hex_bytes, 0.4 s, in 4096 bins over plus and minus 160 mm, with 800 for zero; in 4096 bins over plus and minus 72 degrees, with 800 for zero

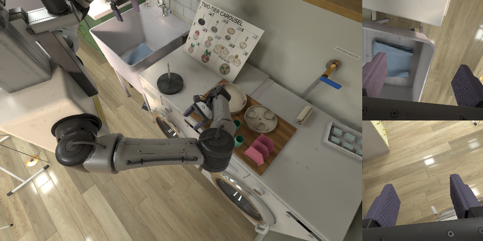R 35 680 359, -73 50 -46, -53 0 85, 73. L -268 451 837, 16 98 -14, -68 0 -73, 94. Base. Camera 770, -2 88 47, 100 2 0

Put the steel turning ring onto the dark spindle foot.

80080080080080080039380080080080080080000093242393E
